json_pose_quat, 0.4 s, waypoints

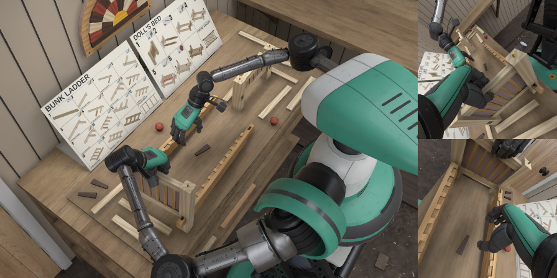R 503 -22 141, -5 -8 -100, 23 97 -9, 58, tips 15 10 124, 21 84 126, 4 83 126, -12 84 121, -28 86 109. L 453 201 224, 0 4 -100, 11 99 4, 11, tips 16 -34 123, 21 -62 126, 3 -59 126, -12 -56 121, -27 -55 109. Base. Camera -42 623 1320, 34 -47 -82, -81 -58 0
{"right": {"position": [0.503, -0.022, 0.141], "rotation": [0.022, -0.116, -0.992, 0.041], "gripper": 0.058, "thumb": [0.015, 0.010, 0.124], "index": [0.021, 0.084, 0.126], "middle": [0.004, 0.083, 0.126], "ring": [-0.012, 0.084, 0.121], "little": [-0.028, 0.086, 0.109]}, "left": {"position": [0.453, 0.201, 0.224], "rotation": [0.000, 0.056, 0.998, 0.019], "gripper": 0.011, "thumb": [0.016, -0.034, 0.123], "index": [0.021, -0.062, 0.126], "middle": [0.003, -0.059, 0.126], "ring": [-0.012, -0.056, 0.121], "little": [-0.027, -0.055, 0.109]}, "base": [0.000, 0.000, 0.000]}

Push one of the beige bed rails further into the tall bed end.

{"right": {"position": [0.533, -0.027, 0.144], "rotation": [0.080, -0.327, -0.941, -0.021], "thumb": [0.016, 0.010, 0.124], "middle": [0.004, 0.084, 0.126], "ring": [-0.012, 0.083, 0.121], "little": [-0.028, 0.085, 0.109]}, "left": {"position": [0.453, 0.202, 0.220], "rotation": [-0.002, 0.056, 0.998, 0.019], "gripper": 0.001, "thumb": [0.017, -0.064, 0.109], "index": [0.020, -0.046, 0.121], "middle": [0.004, -0.048, 0.121], "ring": [-0.012, -0.052, 0.119]}}
